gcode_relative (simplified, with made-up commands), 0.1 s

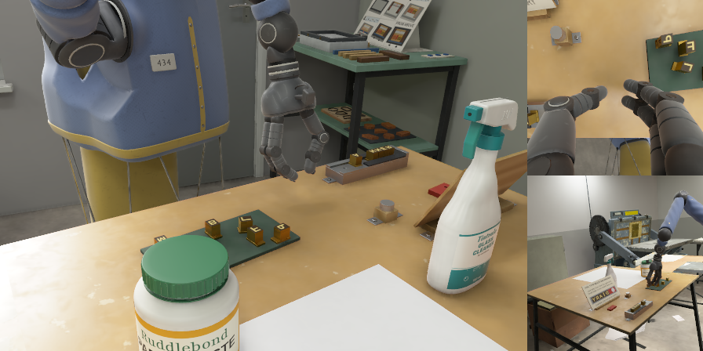R 627 -69 89, 27 0 -96, -35 -93 -9, 25, tips 0 -24 176, 15 23 179, -15 23 178. Base. Camera 1164 -746 456, -62 67 -41, 72 69 2

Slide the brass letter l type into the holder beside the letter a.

G91 G1 X2.5 Y-29.6 Z-2.7 A-3.3 B-0.1 C1.6 S24.9
